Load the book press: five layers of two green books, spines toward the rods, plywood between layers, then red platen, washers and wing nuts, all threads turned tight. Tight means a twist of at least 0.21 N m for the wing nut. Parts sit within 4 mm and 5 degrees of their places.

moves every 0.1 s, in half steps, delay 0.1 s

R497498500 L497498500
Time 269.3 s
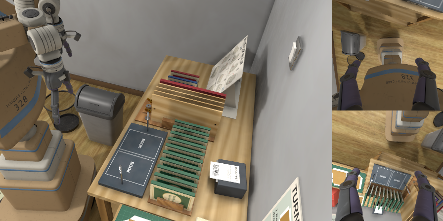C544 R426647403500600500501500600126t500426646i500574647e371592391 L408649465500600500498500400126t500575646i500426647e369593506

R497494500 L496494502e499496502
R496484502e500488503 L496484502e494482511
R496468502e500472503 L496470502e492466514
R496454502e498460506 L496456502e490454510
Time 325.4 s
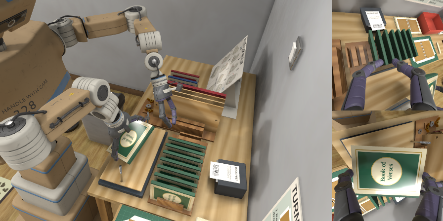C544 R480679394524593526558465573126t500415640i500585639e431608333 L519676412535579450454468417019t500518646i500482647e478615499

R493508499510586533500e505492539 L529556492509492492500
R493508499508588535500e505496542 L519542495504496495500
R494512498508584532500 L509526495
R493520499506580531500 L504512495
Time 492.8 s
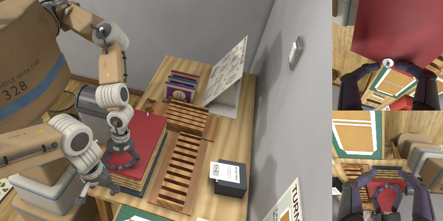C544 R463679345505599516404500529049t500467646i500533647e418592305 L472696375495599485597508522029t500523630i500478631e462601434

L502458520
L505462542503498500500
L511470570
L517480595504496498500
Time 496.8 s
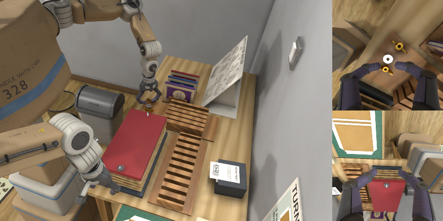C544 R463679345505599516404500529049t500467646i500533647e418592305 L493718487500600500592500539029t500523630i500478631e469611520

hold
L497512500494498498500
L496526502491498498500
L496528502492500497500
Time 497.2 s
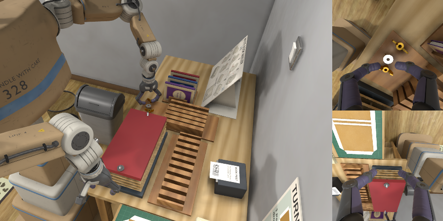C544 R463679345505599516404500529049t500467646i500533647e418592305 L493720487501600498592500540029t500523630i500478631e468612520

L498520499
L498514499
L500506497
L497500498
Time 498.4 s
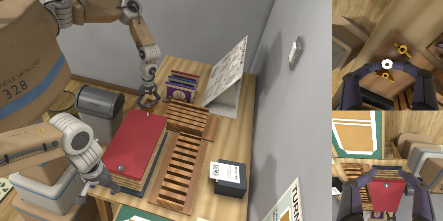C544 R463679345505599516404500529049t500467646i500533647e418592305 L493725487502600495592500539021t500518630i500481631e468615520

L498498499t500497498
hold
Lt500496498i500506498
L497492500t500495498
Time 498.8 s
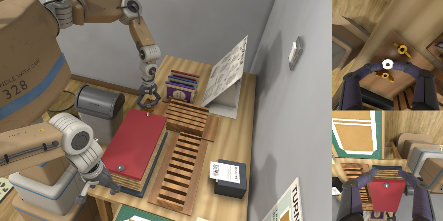C544 R463679345505599516404500529049t500467646i500533647e418592305 L493725487502600495592500539020t500519630i500483630e468615520

L497482500i500507497
L497468500t500494497i500509496
L497460500
L497470500t500493497i500511495
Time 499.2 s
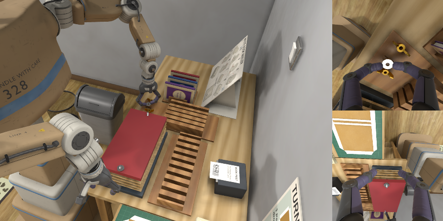C544 R464679345505599516404500529049t500467646i500533647e418592305 L493721487502600495592500539019t500518630i500482630e467613522

hold
hold
hold
L496482499502500501500
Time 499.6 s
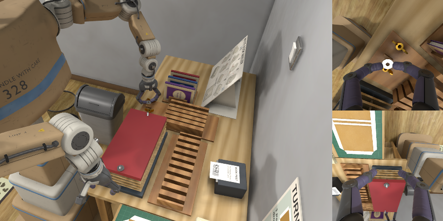C544 R464679345505599516404500529049t500467646i500533647e418592305 L493719487502600495592500539019t500518630i500483631e467612523

L497466498503500502500
L498442496506500502500
L499424492506504502500
L500410480506514502500
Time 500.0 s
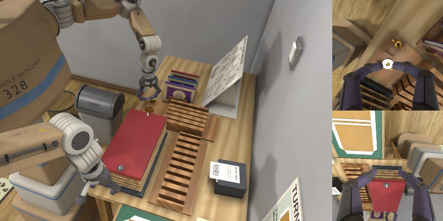C544 R463679345505599516404500529049t500467646i500533647e418592305 L493711487501600498592500539016t500517630i500485630e467609523

L502404466506526502500t500495498i500507497
L504404450503538502500t500496499i500505499
L503424451502538501500t500500503i500500505
L501460470t500499503i500499505
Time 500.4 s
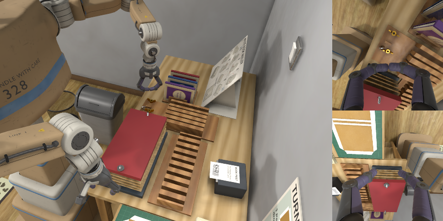C544 R463679345505599516404500529049t500467646i500533647e418592305 L494692480500600500598500520000t500509627i500495626e468600521

L497486490502508501500t500498503i500500504
Lt500496501i500502501
Lt500496501
L496500502498500499500t500508500i500490500
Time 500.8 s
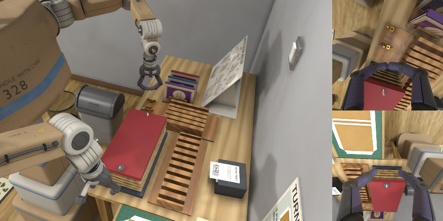C544 R463679346505599516404500529049t500467646i500533647e418592305 L494690478500600501599500514000t500508630i500494631e469597519

L491506505492500497500t500518501i500481500
L486516512483498492500
L479528524470498486500
L471540533460496483500t500504500
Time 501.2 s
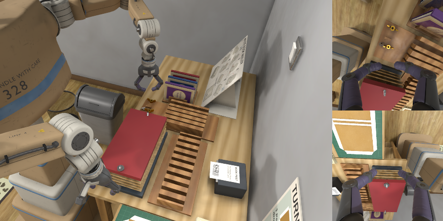C544 R464679345505599516404500529049t500467646i500533647e418592305 L493692479503600493599498514029t500524631i500478631e466599524

L467546538452496480500
L466550537449496478500t500500499
L466552540447496476500
L469550539449494478500
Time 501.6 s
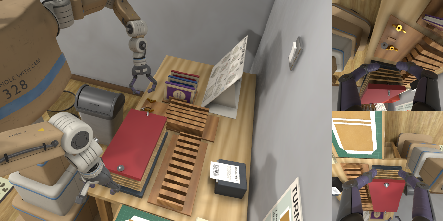C544 R463679346505599516404500529049t500467646i500533647e418592305 L487703485516591461598490519034t500526631i500475631e445607544

L477546533456496478500
L481544521465496483500
L490538503477498487500
L500534487486500492500e528532481
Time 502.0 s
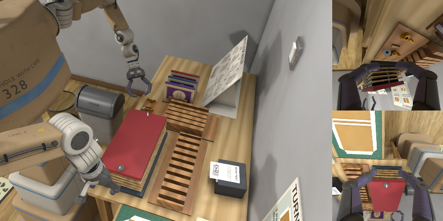C544 R463679345505599516404500529049t500467646i500533647e418593305 L483712490528575439596485525034t500525630i500475631e436610548

L505530478
L504526475
L506516479
L503510487500498500500
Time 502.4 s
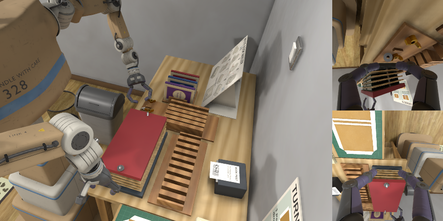C544 R463679345505599516404500529049t500467646i500533647e418592305 L484718486529571436595483525034t500525630i500475631e442616545

hold
hold
hold
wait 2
L504510488500500503500
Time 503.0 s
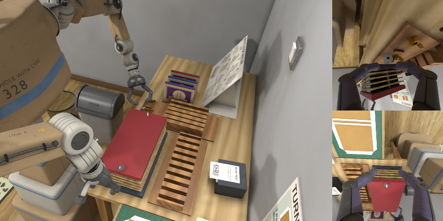C544 R463679345505599516404500529049t500467646i500533647e418592305 L485720485530571436595484526034t500525630i500475631e443618543

L510520480499500504500
L510522477
L506518482
L503510487
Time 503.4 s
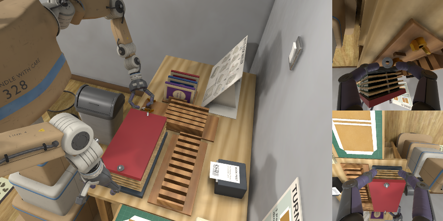C544 R464679345505599516404500529049t500467646i500533647e418592305 L487724482528571436596486526034t500525630i500475631e446621541

L501506493
hold
hold
L498496499
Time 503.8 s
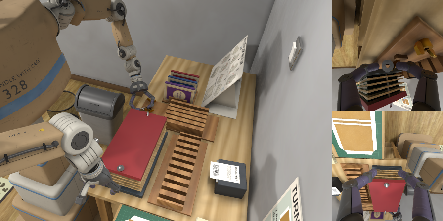C544 R463679345505599516404500529049t500467646i500533647e418592305 L487725481528571436596486526034t500525630i500475631e448623539

Lt500495500i500505500
hold
Li500505500
Lt500497500i500505500
Li500505500
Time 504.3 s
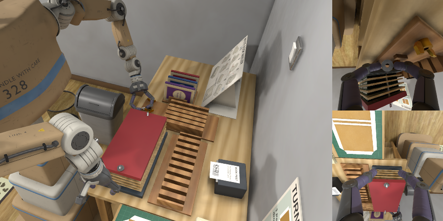C544 R463679345505599516404500529049t500467646i500533647e418592305 L488725480528571436595486526025t500521630i500479631e448623539

Lt500498500i500505500
Lt500501499i500502499
Lt500498497i500506496
Lt500495496i500510494
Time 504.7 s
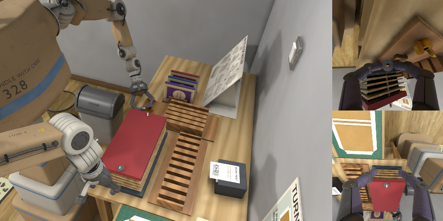C544 R463679345505599516404500529049t500467646i500533647e418592305 L488725481528571436595486526022t500521630i500482631e448623539

Lt500494497
Lt500493497i500509496
Lt500492497i500508498
hold
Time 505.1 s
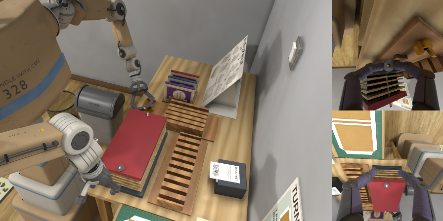C544 R463679345505599516404500529049t500467646i500533647e418592305 L488725481528571436595486526017t500520630i500486628e448623539

Lt500492496
L497494500
L495486503
L494472508
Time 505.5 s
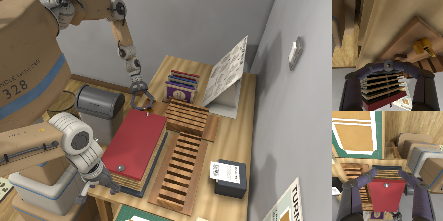C544 R463679345505599516404500529049t500467646i500533647e418592305 L487725481528571436595486526017t500519630i500486629e448623539

L491458511
L494458511
L495474506
hold
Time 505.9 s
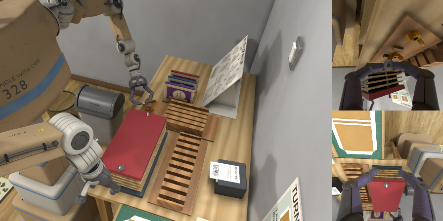C544 R463679346505599516404500529049t500467646i500533647e418592305 L487718483528572436595485526017t500519630i500486629e444618543

hold
hold
hold
L497488498502504497500
L497476495504510495500
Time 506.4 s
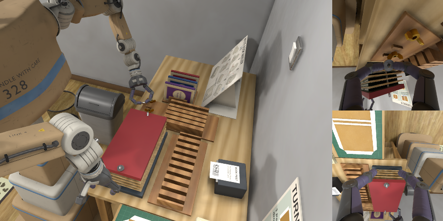C544 R463679345505599516404500529049t500467646i500533647e418592305 L487718483528571436595486526017t500519630i500486629e444617543

L499458492506518489500
L497446488510526485500
L498438483512536479500
L501436476515544474500
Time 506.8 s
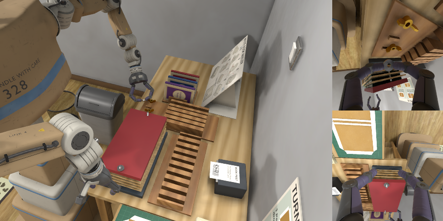C544 R463679345505599516404500529049t500467646i500533647e418592305 L486711482526572436597478514017t500519630i500486629e441613546

L505440471518552471500t500492495i500508498
L507442465520556468500
L508444463522560466500
L508444461523562465500
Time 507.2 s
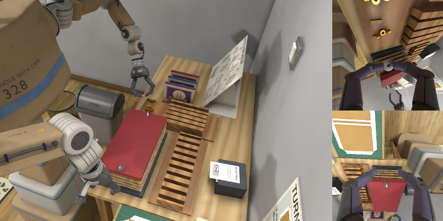C544 R463679345505599516404500529049t500467646i500533647e418592305 L487699476519576437588459477017t500519630i500485630e439609547

L509446459523562465500
L508450458523562465500
L510460455522560466500e552488470
L511470450523560465500e558484462
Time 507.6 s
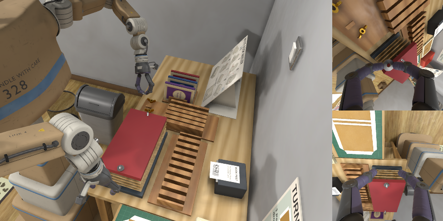C544 R463679345505599516404500529049t500467646i500533647e418592305 L489689468513581443556447437017t500519630i500485630e444608544

L513480444521560463500
L513486441521562463500
L513490441522558466500
L512494443520554468500
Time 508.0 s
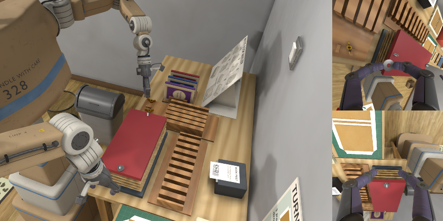C544 R464679345505599516404500529049t500467646i500533647e418593305 L493685458511586451509450414017t500519630i500485630e456605536

L507498449515544474500
L503502457512532481500
L498506470507518488500
L495510478
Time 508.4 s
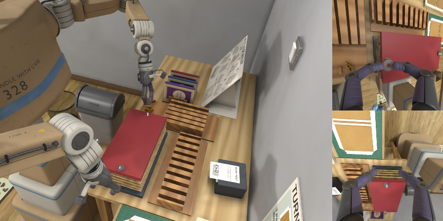C544 R464679345505599516404500529049t500467646i500533647e418592305 L495685448513590458473462412017t500519630i500485630e466604525

L491510485
L495506491
L497500495500500500500
hold
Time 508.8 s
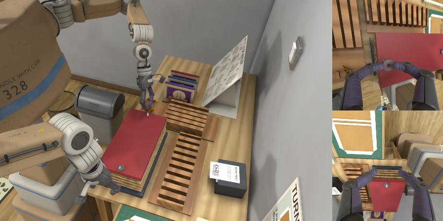C544 R463679345505599516404500529049t500467646i500533647e418592305 L494687444514590458469464412017t500519630i500485630e468605522

hold
hold
L497498500
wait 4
L496500499
L496506499503500500500
L496514499506500502500
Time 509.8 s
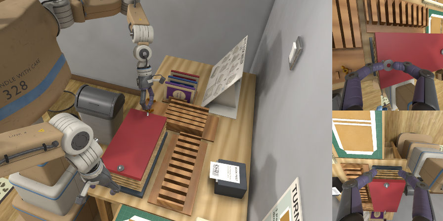C544 R463679345505599516404500529049t500467646i500533647e418592305 L494688444514590458469464412017t500519630i500485630e468605522

L497518498506500502500
L497520498504500501500
L497516500504500501500
L497514500
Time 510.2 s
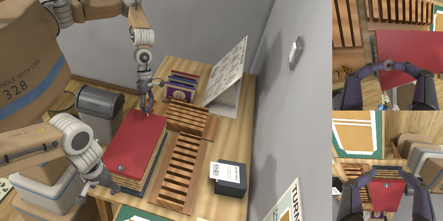C544 R464679345505599516404500529049t500467646i500533647e418592305 L494692444513591462469467411017t500519630i500485630e469606519

L497512500
L497512500
L496512499
L497508498
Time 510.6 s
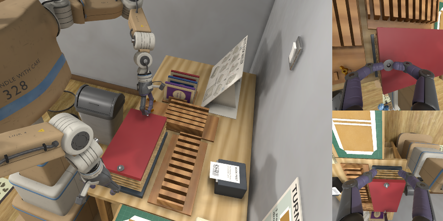C544 R463679345505599516404500529049t500467646i500533647e418592305 L494695444512592463469468410017t500519630i500485630e470608518

L498504499
L497500500
hold
Lt500491494i500507498
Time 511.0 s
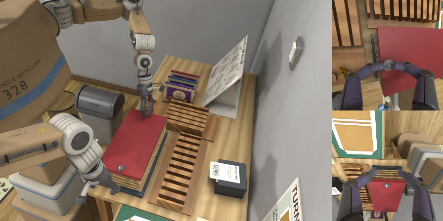C544 R463679345505599516404500529049t500467646i500533647e418592305 L494697444512592463469468410017t500519630i500485630e470609518

hold
hold
Lt500496497i500504499
Lt500500501i500501500
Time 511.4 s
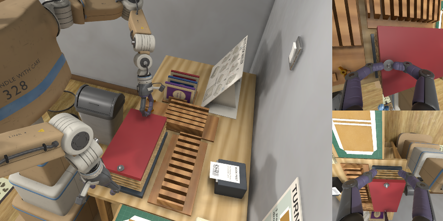C544 R463679345505599516404500529049t500467646i500533647e418592305 L494697444512592463469468410017t500519630i500485630e470609518

Lt500502500i500498500
Lt500504500i500496500
Lt500510499i500488500
Lt500507500i500487500
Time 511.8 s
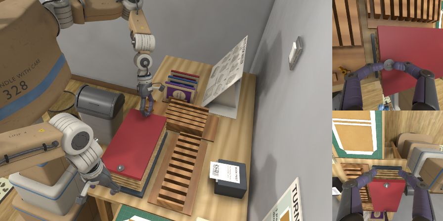C544 R463679345505599516404500529049t500467646i500533647e418592305 L494697445512592463469468410020t500521631i500484630e470609518

Li500487500
Lt500499500i500495501
Li500500501
Li500503500
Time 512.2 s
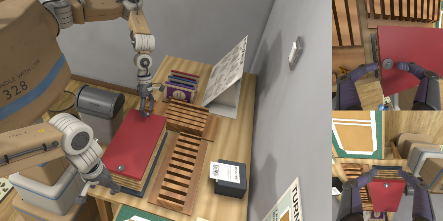C544 R463679345505599516404500529049t500467646i500533647e418592305 L494697444512592463469468410040t500528630i500471630e470609518

hold
hold
Li500501500
L498496499
L498488499
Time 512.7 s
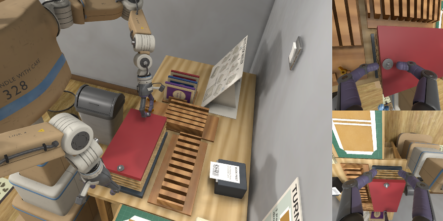C544 R463679345505599516404500529049t500467646i500533647e418592305 L494697444512592463469468410036t500526630i500474630e470609518

L497478500
L496468502506502502500
L495460503514502508500e518464471
L498454506525502517500
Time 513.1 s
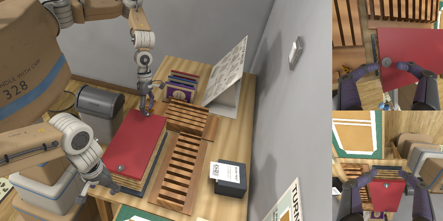C544 R463679346505599516404500529049t500467646i500533647e418592305 L494693445511593465469469410035t500526630i500474630e470607518

L497456510535502523500
L496458512542504528500
L494462513543504529500e529448385
L494468511537502524500e519450392
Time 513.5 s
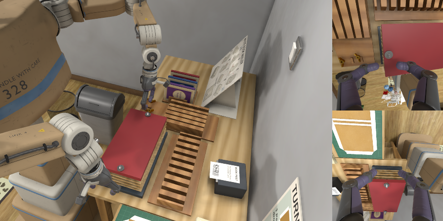C544 R464679345505599516404500529049t500467646i500533647e418592305 L493685448495599487471486405035t500526630i500474630e476597505

L495474509528502517500e508460415
L497484508518500509500
L498490503
L496496502
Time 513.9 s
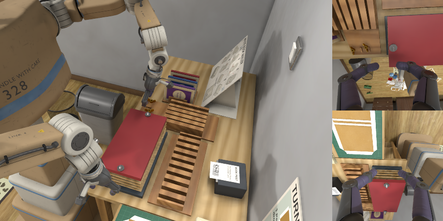C544 R463679345505599516404500529049t500467646i500533647e418592305 L493681450484599505471500404035t500526630i500474630e478589489

hold
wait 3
L496500502
hold
hold
